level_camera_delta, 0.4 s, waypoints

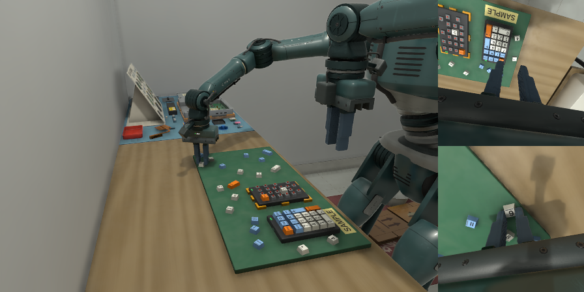R -69 415 920, 1 100 5, -96 0 27, 16. L 219 211 542, 0 100 0, 23 0 -97, 24. Base. Camera 447, -1 37 93, 100 3 0

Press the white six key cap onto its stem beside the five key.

R526467476499472499495 L500500500500500500500 B500500500
